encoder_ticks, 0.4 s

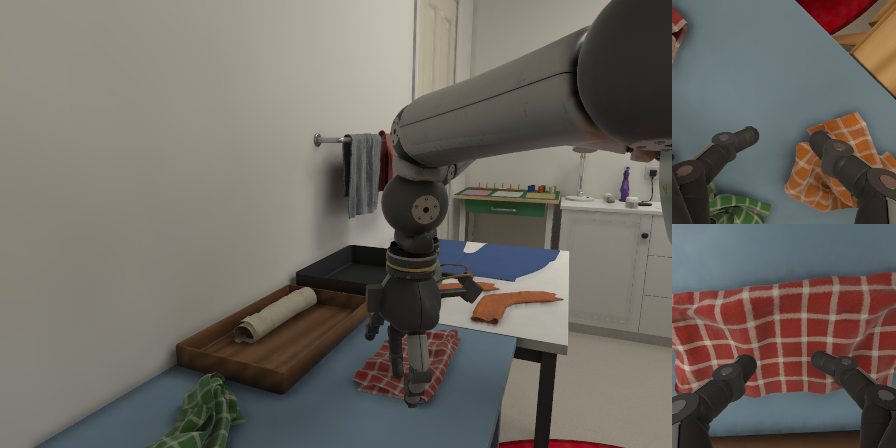R joints 99 4 -112 87 -69 10 83, 516 21 74, 0 0 -100, 0 100 0, 44, tips 0 -32 145, 23 103 129, 0 30 146, -23 102 129. L joints 113 66 -116 120 -77 5 88, 449 333 137, 5 -6 -100, -57 82 -7, 40, tips 0 30 145, 23 -103 129, 0 -28 147, -23 -102 129. Torso joints 697. Camera 283 869 448, 43 -88 -19, -90 -44 0
3176,2093,769,3033,1264,2163,2988,44,0,-32,145,23,103,129,0,30,146,-23,102,129,3335,2802,727,3415,1172,2108,3046,40,0,30,145,23,-103,129,0,-28,147,-23,-102,129,697

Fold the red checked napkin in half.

3170,2093,767,3032,1268,2156,2989,44,0,-32,145,23,103,129,0,30,146,-23,102,130,3335,2801,727,3415,1172,2108,3048,41,0,30,145,23,-103,130,0,-29,147,-23,-103,129,697
